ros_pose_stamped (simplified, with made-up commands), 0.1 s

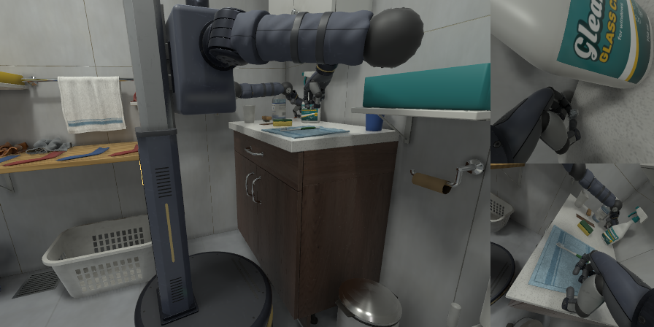R 399 -119 953, 0 0 -100, 27 96 0, 14, tips 17 26 106, 17 67 108, 6 43 74, -10 40 66, -21 39 59. L 767 419 879, 23 45 -86, -93 36 -5, 1, tips 18 -34 106, 19 -56 108, 6 -44 66, -10 -41 59, -21 -41 53. Base. Camera -173 -810 1000, 40 88 -26, 91 -42 -3
right_pose: {position: {x: 0.3991, y: -0.1194, z: 0.9528}, orientation: {x: 0.134, y: 0.991, z: 0.001, w: 0.000}}
right_gripper: {position: 0.0144}
right_thumb: {thumb_x: 0.0172, thumb_y: 0.0261, thumb_z: 0.1063}
right_index: {index_x: 0.0171, index_y: 0.0675, index_z: 0.1079}
right_middle: {middle_x: 0.0062, middle_y: 0.0435, middle_z: 0.0740}
right_ring: {ring_x: -0.0096, ring_y: 0.0403, ring_z: 0.0658}
right_little: {little_x: -0.0213, little_y: 0.0394, little_z: 0.0594}
left_pose: {position: {x: 0.7672, y: 0.4195, z: 0.8787}, orientation: {x: -0.551, y: 0.793, z: 0.126, w: 0.230}}
left_gripper: {position: 0.0012}
left_thumb: {thumb_x: 0.0178, thumb_y: -0.0338, thumb_z: 0.1062}
left_index: {index_x: 0.0190, index_y: -0.0564, index_z: 0.1078}
left_middle: {middle_x: 0.0064, middle_y: -0.0435, middle_z: 0.0660}
left_ring: {ring_x: -0.0096, ring_y: -0.0410, ring_z: 0.0593}
left_little: {little_x: -0.0212, little_y: -0.0410, little_z: 0.0532}
base: {forward: 0.0000, left: 0.0000, turn_left: 0.000}

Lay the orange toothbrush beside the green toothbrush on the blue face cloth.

right_pose: {position: {x: 0.3992, y: -0.1193, z: 0.9528}, orientation: {x: 0.134, y: 0.991, z: 0.001, w: 0.000}}
right_thumb: {thumb_x: 0.0172, thumb_y: 0.0260, thumb_z: 0.1063}
right_index: {index_x: 0.0165, index_y: 0.0679, index_z: 0.1083}
right_middle: {middle_x: 0.0062, middle_y: 0.0436, middle_z: 0.0742}
right_ring: {ring_x: -0.0096, ring_y: 0.0403, ring_z: 0.0660}
right_little: {little_x: -0.0210, little_y: 0.0398, little_z: 0.0598}
left_pose: {position: {x: 0.7636, y: 0.4178, z: 0.8845}, orientation: {x: -0.551, y: 0.793, z: 0.126, w: 0.229}}
left_gripper: {position: 0.0000}
left_thumb: {thumb_x: 0.0177, thumb_y: -0.0348, thumb_z: 0.1052}
left_index: {index_x: 0.0195, index_y: -0.0528, index_z: 0.1055}
left_middle: {middle_x: 0.0064, middle_y: -0.0435, middle_z: 0.0659}
left_ring: {ring_x: -0.0097, ring_y: -0.0411, ring_z: 0.0593}
left_little: {little_x: -0.0208, little_y: -0.0410, little_z: 0.0530}
base: {forward: 0.0001, left: 0.0000, turn_left: 0.000}
